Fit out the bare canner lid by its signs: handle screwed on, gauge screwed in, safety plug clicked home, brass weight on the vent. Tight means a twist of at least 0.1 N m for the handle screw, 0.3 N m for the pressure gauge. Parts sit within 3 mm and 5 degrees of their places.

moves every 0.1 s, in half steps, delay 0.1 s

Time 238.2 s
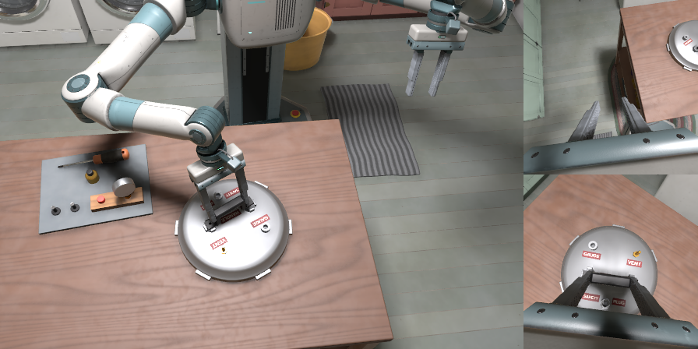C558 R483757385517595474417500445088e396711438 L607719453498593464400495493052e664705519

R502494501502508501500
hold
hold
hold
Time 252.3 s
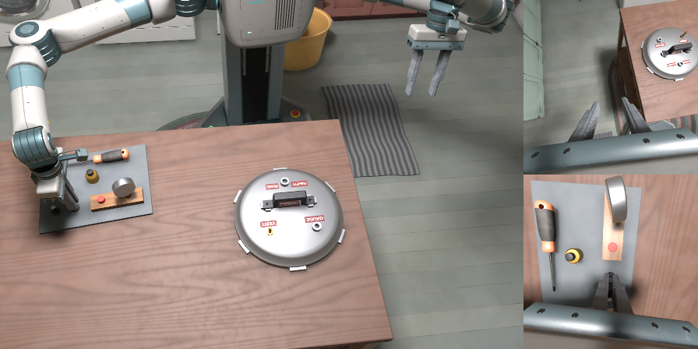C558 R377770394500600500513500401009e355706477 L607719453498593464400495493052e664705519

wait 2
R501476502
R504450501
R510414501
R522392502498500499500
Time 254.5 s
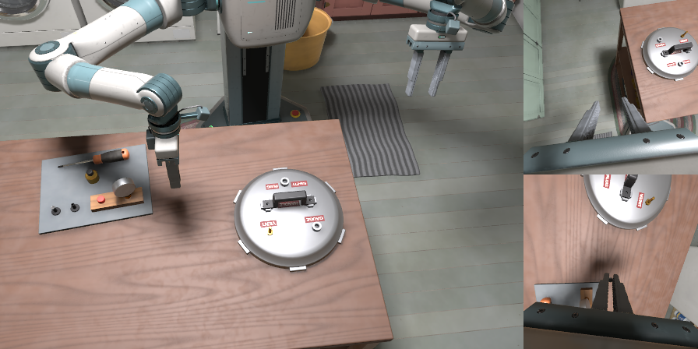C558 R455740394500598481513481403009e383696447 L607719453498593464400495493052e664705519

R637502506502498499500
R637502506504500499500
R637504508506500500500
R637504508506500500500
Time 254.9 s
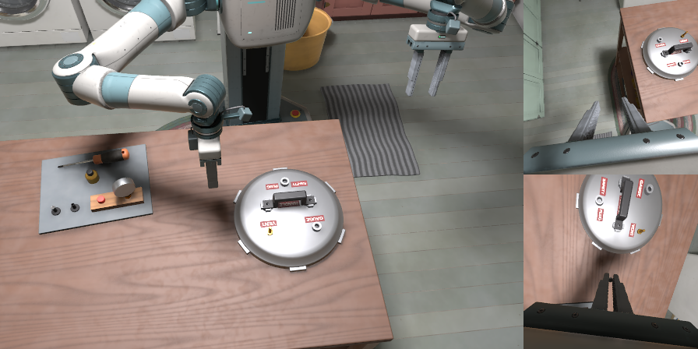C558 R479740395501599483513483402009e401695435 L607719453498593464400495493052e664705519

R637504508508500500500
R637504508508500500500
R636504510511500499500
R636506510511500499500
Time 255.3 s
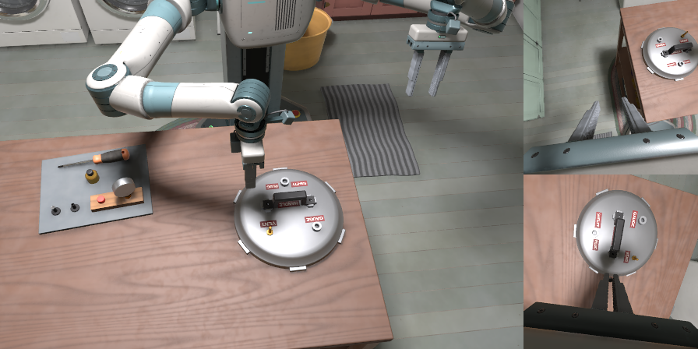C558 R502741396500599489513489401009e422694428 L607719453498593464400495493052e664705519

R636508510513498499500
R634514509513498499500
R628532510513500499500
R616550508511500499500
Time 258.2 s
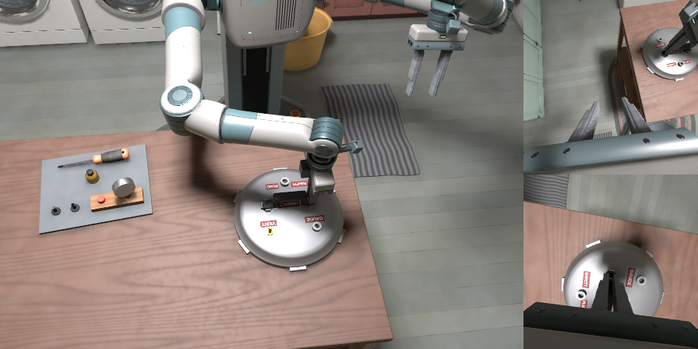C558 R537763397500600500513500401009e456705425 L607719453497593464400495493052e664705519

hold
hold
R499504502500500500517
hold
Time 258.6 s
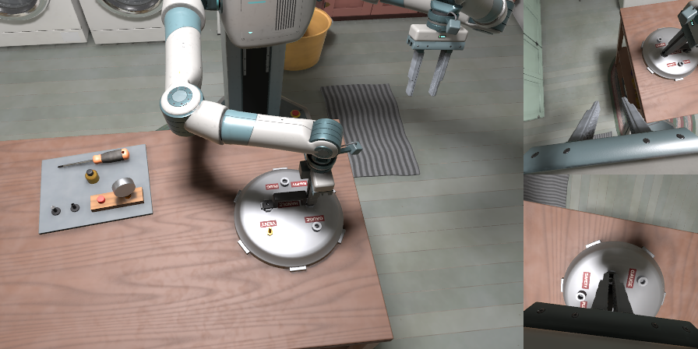C558 R537763397500600500513500401010e456705425 L607719453497593464400495493052e664705519

hold
hold
hold
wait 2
R498478501
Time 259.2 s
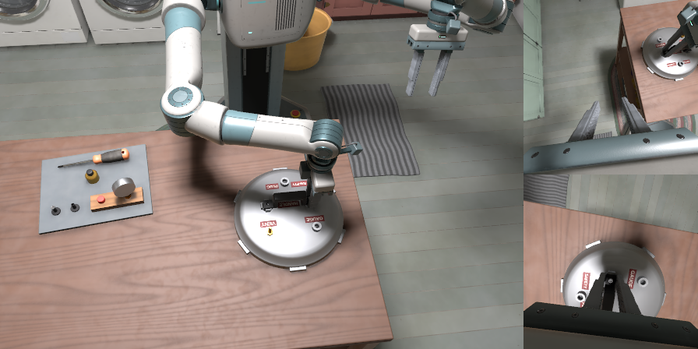C558 R537764397500600500513500401026e457705425 L607719453497593464400495493052e664705519

R496450501
R487414501
R475392501498500499500
R451388499494500500500e462424502
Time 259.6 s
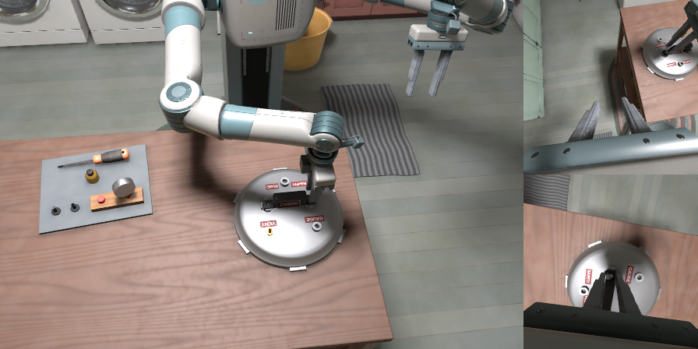C558 R536752397500600499513499401026e456699425 L607719453497593464400495493052e664705519

R424400496492500500500e434412505
R396426495490500499500e403430507
R375452493488500499500e379456511
R365476493488500499500e370482515
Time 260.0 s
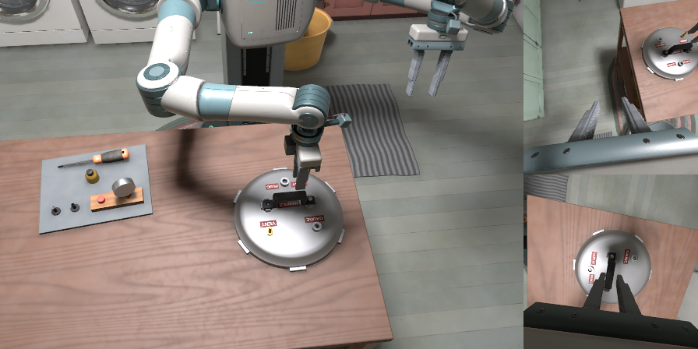C558 R521738396501600493513493401026e440687426 L607719453497593464400494493052e664705519

R361490492487500501500
R361496493487500501500
R361496493489500501500
R360498495492500500500
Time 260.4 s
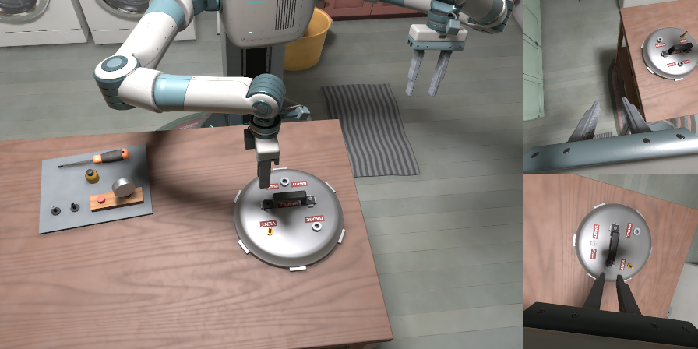C558 R498736395501599486513486402026e418687430 L607719453497593464400494493052e664705519

R361498493492500500500
R360500495494500500500
R362498496494500500500
R362498496
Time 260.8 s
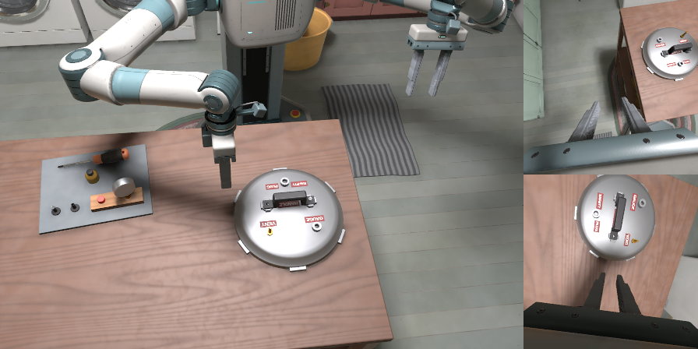C558 R478736394501598482513482403026e402689435 L607719453497593464400494493052e664705519

R362500496498502501500e401508560
R360500495e406506564
R362500496
R362502496
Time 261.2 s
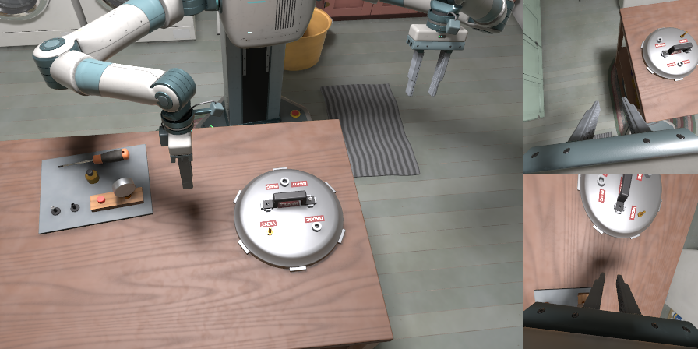C558 R452735393501598480513480403026e381691449 L607719453497593464400495493052e664705519

R362502498
R362504498502500501500
R362502498504500501500
R362502498506500502500
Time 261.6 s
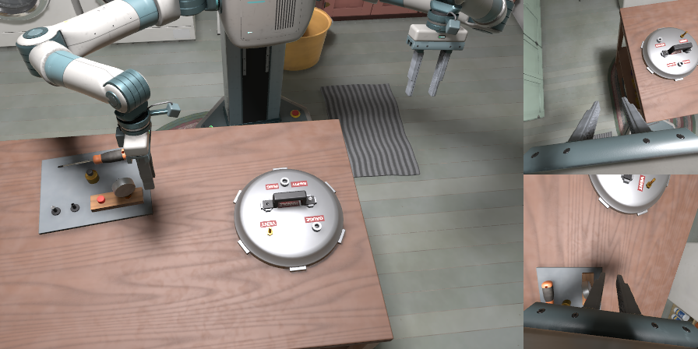C558 R429736392501598481513481403026e368694460 L607719453497593464400495493052e664705519

R364504498508500502500
R363504500510500503500
R363506500510500501500e471500538
R363508502512500501500e477498531
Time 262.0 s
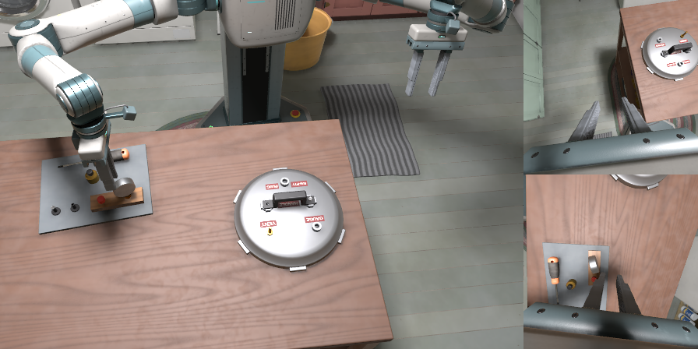C558 R406736391501599486513486402026e361696469 L607719453498593464400495493052e664705519

R363512502512500501500e483496524
R367520501514500502500
R369536502512500501500
R380556501512500503500
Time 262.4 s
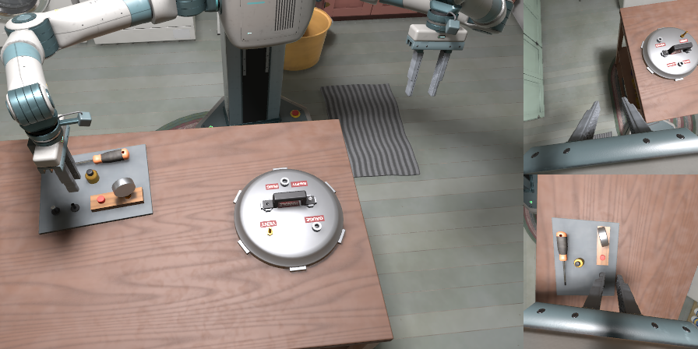C558 R383739391501600494513494401026e358696473 L607719453498593464400495493052e664706519

R392578502510500503500
R411598501
R429608502506502502500
R452600502
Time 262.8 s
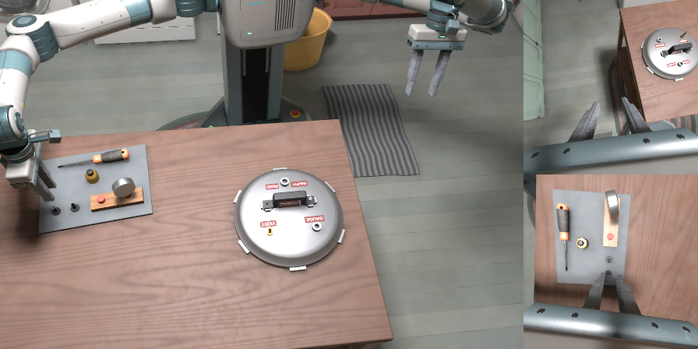C558 R367754391501600500513499401026e356700475 L607719453498593464400495493052e664706519

R470580502501500502500
R485550502
hold
hold
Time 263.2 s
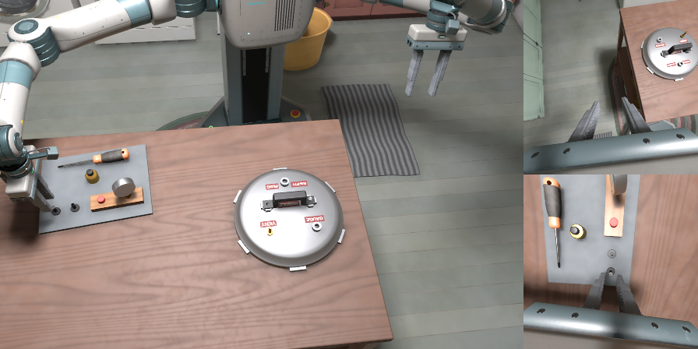C558 R363764391500600501513501401026e356703476 L607719453498593464400495493052e664706519

hold
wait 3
R505500503
hold
hold
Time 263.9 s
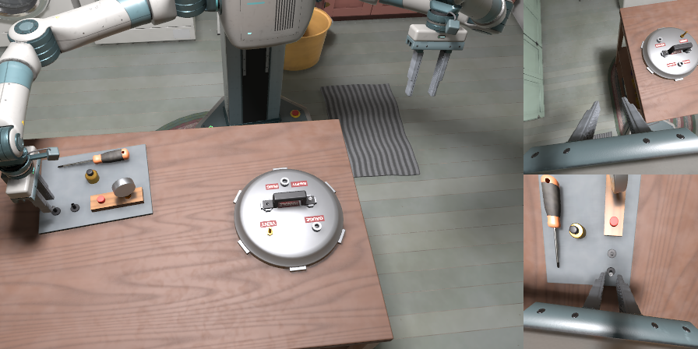C558 R363765391500600500513500401026e356703476 L607719453498593464400495493052e664706519

hold
hold
R501512502
R499526502
R499532502
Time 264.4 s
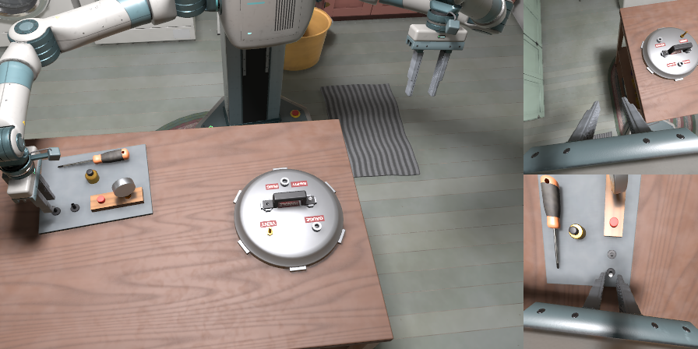C558 R363766391500600500513500401026e356703476 L607719453498593464400495493052e664706519

R499528502
R501516502
R501508502
hold
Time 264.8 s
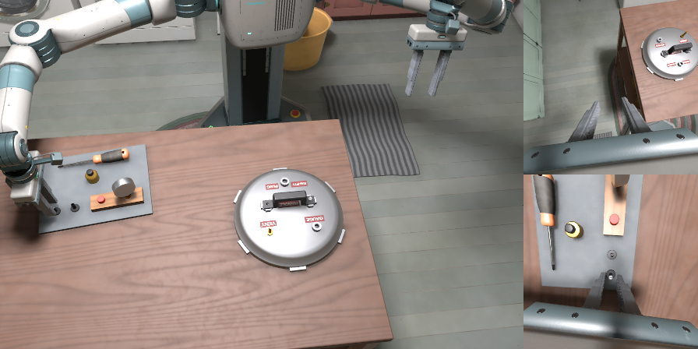C558 R363770391500600500513500401026e356704476 L607719453498593464400495493052e664706519

hold
R501500502498500499474
hold
hold
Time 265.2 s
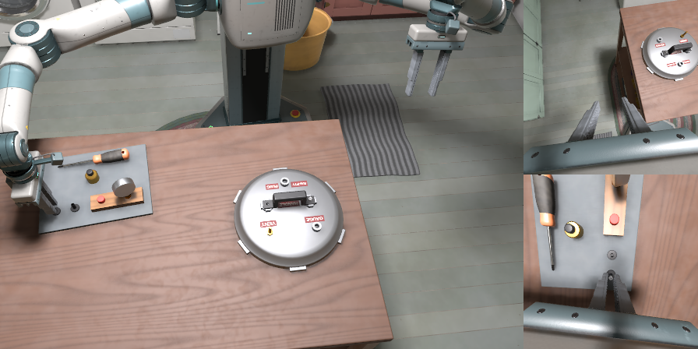C558 R363770391500600500513500401010e356704477 L607719453498593464400495493052e664706519

R501500502500500500500
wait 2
R501476502
R504452501
R518418501498500501500
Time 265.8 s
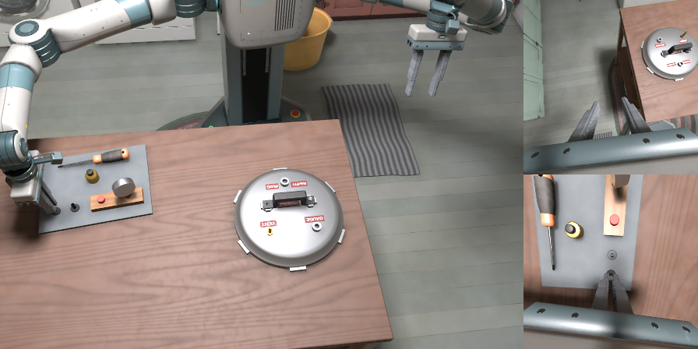C558 R363767391500600500513500401009e356704476 L607719453498593464400495493052e664706519

R537402502496500501500
R568408502491500502500e503472497
R595430501487500501500
R618458501485500502500
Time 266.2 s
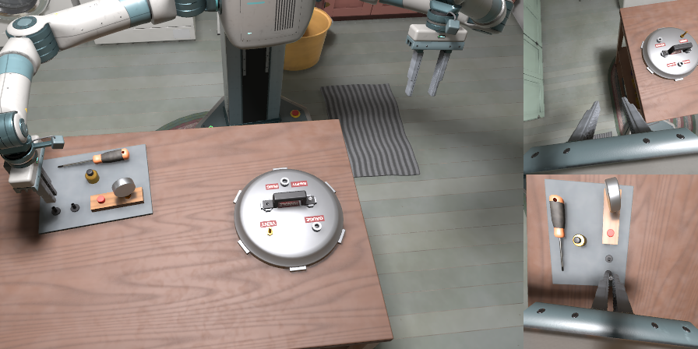C558 R370754391499600496513497401009e356701476 L607719453498593464400495493052e664706519

R629478500485500500500
R634490501485500500500
R636494502488500499500
R636496502488500499500
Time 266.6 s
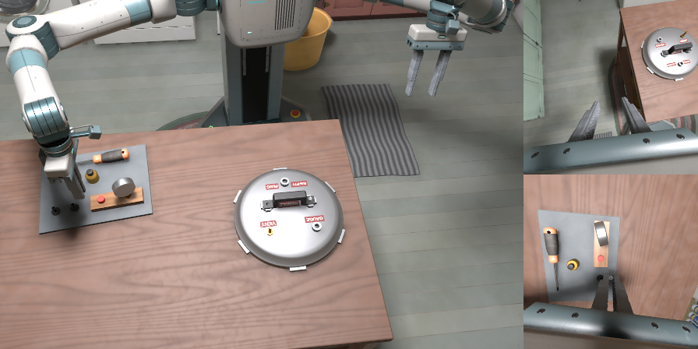C558 R394749391498599487513487402009e357699474 L607719453498593465400495493052e664705519

R636498502490500499500e533490453
R636498504
R636498504494500500500
R636498504
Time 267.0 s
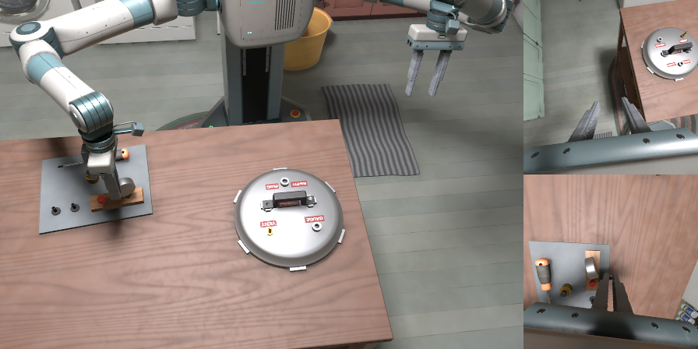C558 R417749391497598482513482402009e363698466 L607719453498593464400495493052e664705519

R636500504
R635500505
R635502505501498498500
R635502505502500499500e582490427
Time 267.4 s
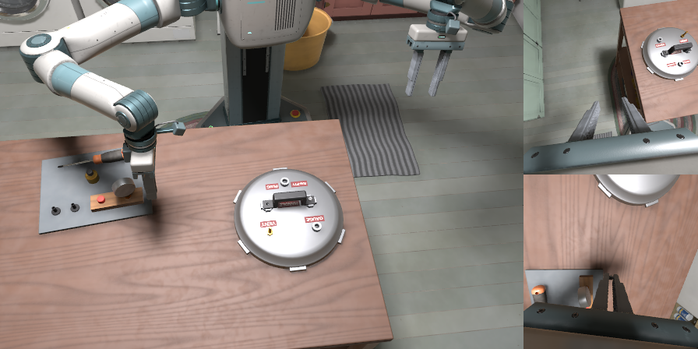C558 R437749391497598481513482403009e371698457 L607719453498593464400495493052e664705519

R635502507505500497500e590486427
R635502507507500498500
R635504507509500498500
R635506507511500499500
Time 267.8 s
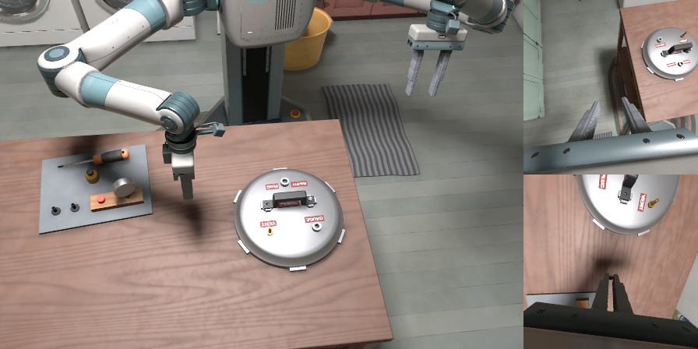C558 R462749392498599485513485402009e389696442 L607719453498593464400495493052e664705519

R635506507511500497500
R634506509511500497500
R634506509513500497500
R634508509515498498500
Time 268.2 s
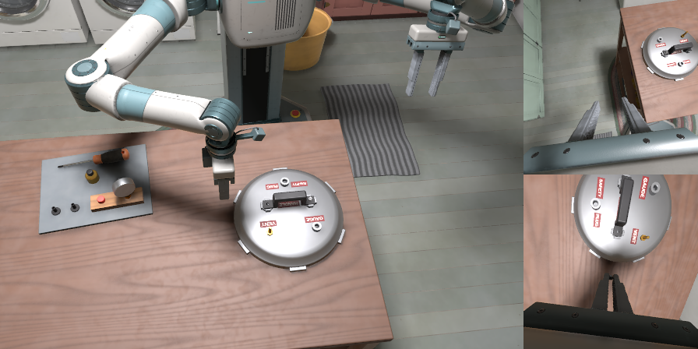C558 R485750392499600492513492401009e408696432 L607719453498593464400495493052e664705519

R628510510515500498500e626496462
R608514508511500497500
R581516505
R549512503
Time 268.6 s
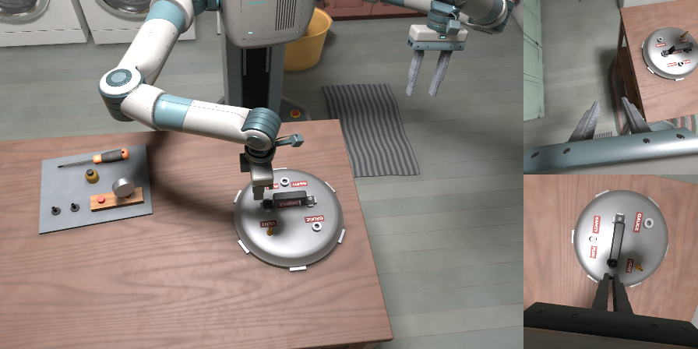C558 R504752393500600500513500401009e426696427 L607719453498593464400495493052e664705519

hold
hold
hold
hold
hold
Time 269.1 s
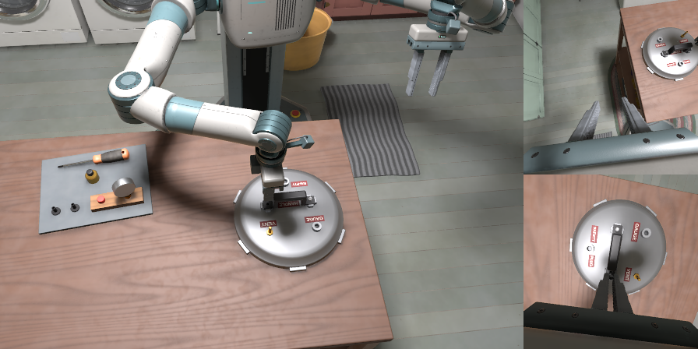C558 R507753393500600500513499401009e429696426 L607719453497593464400495493052e664705519

hold
R494502500
hold
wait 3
R498516501
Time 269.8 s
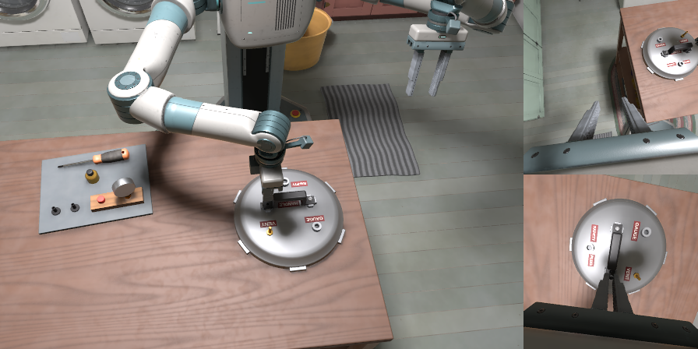C558 R507753393500600500513499401009e428696426 L607719453497593464400495493052e664705519

R498532501
R498544501
R498546501
R498540501
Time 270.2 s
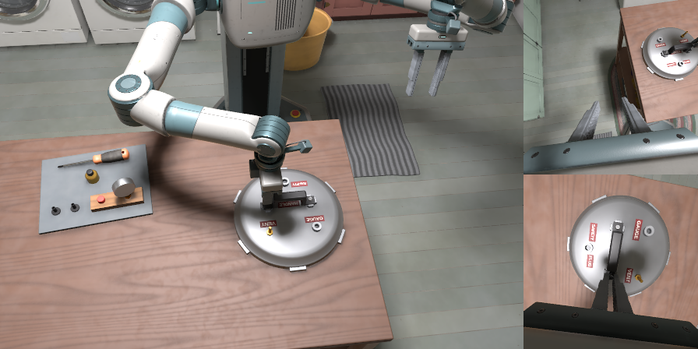C558 R507759393500600500513500401009e428699426 L607719453497593464400495493052e664705519

R497532503
R499522502
R499516502
R499512502
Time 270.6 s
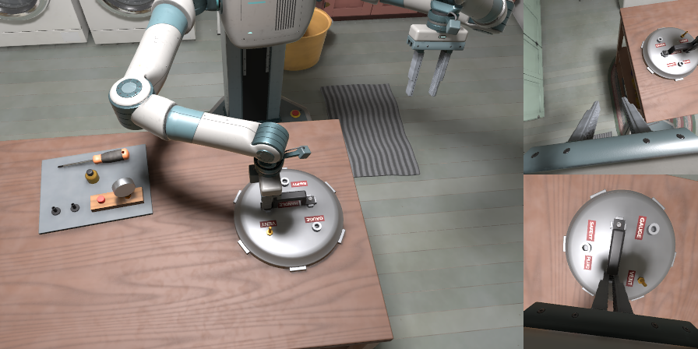C558 R507763393500600500513499401009e428702426 L607719453497593464400495493052e664705519

hold
hold
R498504501500500500517
hold
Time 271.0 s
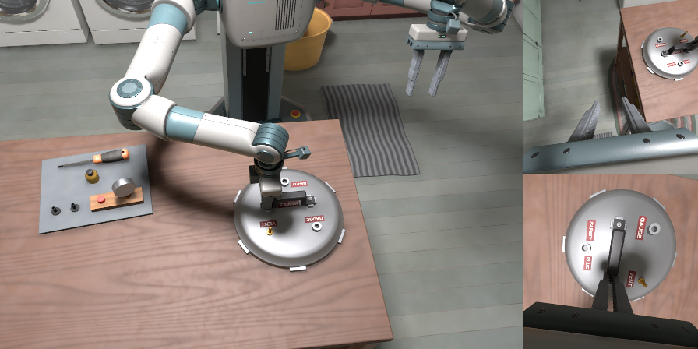C558 R507763393500600499513499401012e428702426 L607719453498593464400495493052e664705519

hold
hold
hold
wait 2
R498480501
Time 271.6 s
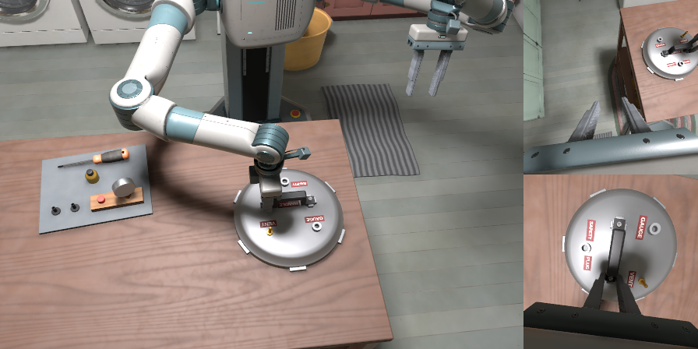C558 R507764393500600499513499401026e428702426 L607719453497593464400495493052e664705519

R493458502500504500500
R472450511496522499500
R443458520492544500500
R411474530486568498500
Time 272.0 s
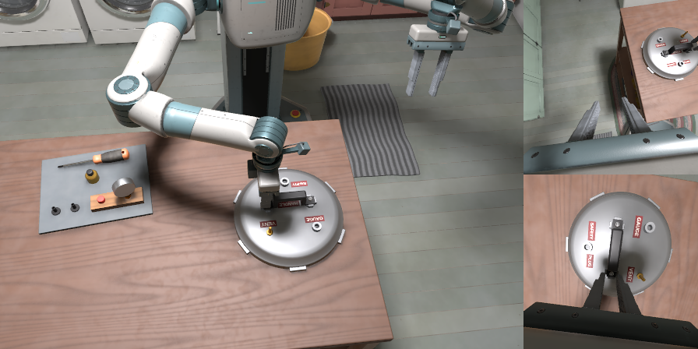C558 R503757395500600498502498400026e424699427 L607719453497593464400494493052e664705519

R389486536485584496530
R377492541483594493500
R373494542486600492500
R370496544486600492500e381494557
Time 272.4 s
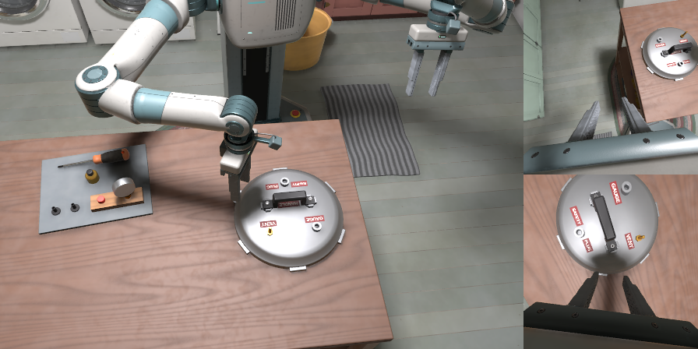C558 R484754401500599488453489412056e404698434 L607719453497593464400495493052e664705519

R370496544488602492500
R370498546490600491500
R372500546490600491500
R370502546490600491500
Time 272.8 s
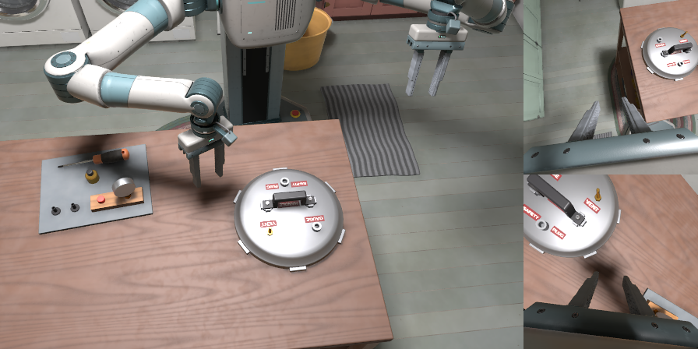C558 R463754408496598482412488454056e384698445 L607719453497593464400495493052e664705519

R369502547490600491500
R369502547491600494500
R371502548491600494500e420496582
R371502548491600495500e426500582
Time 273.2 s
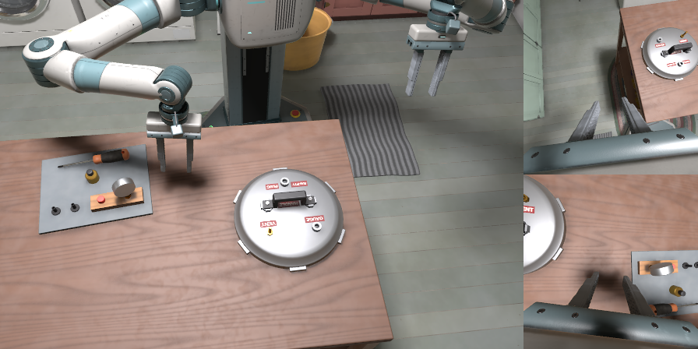C558 R441754415490597480401492510056e369699459 L607719453497593464400495493052e664705519

R369502549490600497500e432502583
R368504551490600499500e438502585
R368506551489600501500e445504582
R368506551488600505500
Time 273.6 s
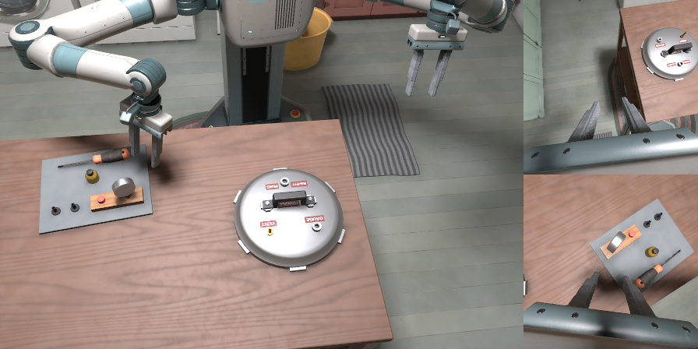C558 R419754423480597483423496563056e357700474 L607719453498593464400495493052e664705519

R370510552490598508500
R375526549490588508500
R384542545490574508500
R410552536492550506500
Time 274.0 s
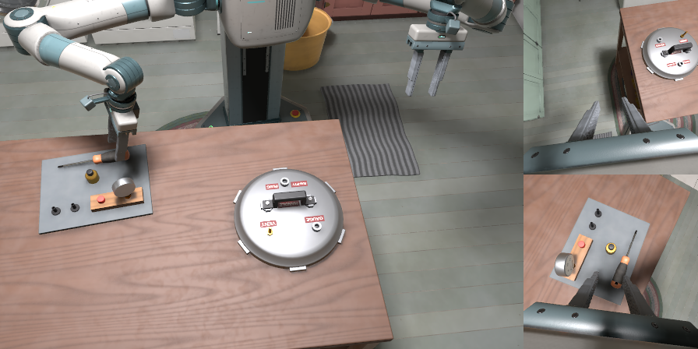C558 R398758431470595490465499594056e350702488 L607719453498593464400495493052e664705519

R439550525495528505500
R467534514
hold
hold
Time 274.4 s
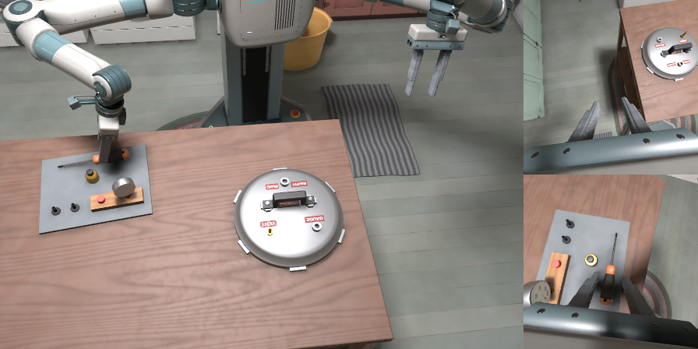C558 R390764434467594492477500597056e347703495 L607719453498593464400495493052e664705519

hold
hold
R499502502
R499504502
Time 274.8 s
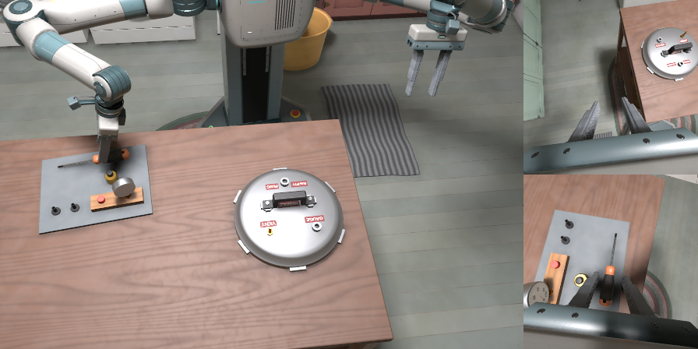C558 R390764435467594492477500597056e347703495 L607719453498593464400495493052e664705519

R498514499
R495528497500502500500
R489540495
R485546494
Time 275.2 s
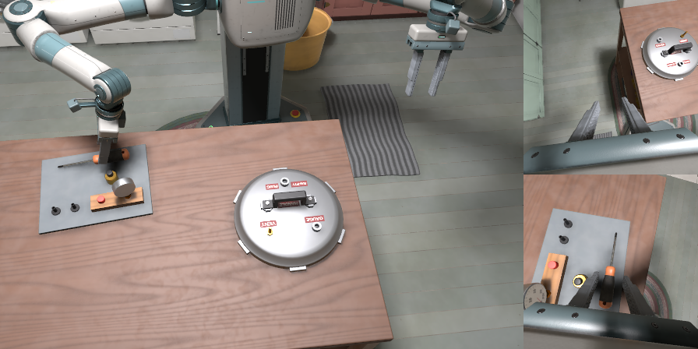C558 R389768434467594492477500597056e347703495 L607719453498593464400495493052e664705519

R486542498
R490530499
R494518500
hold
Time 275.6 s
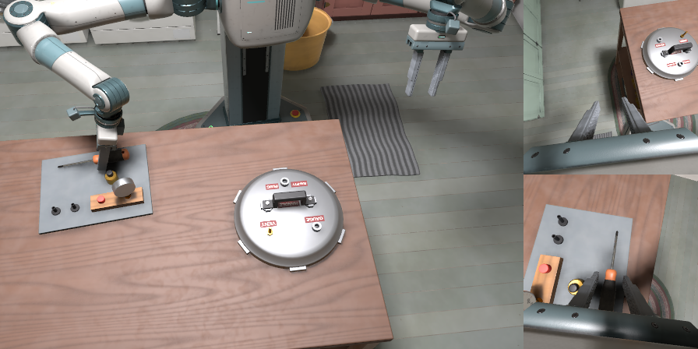C558 R387774433467594492478500597056e347704496 L607719453498593464400495493052e664705519

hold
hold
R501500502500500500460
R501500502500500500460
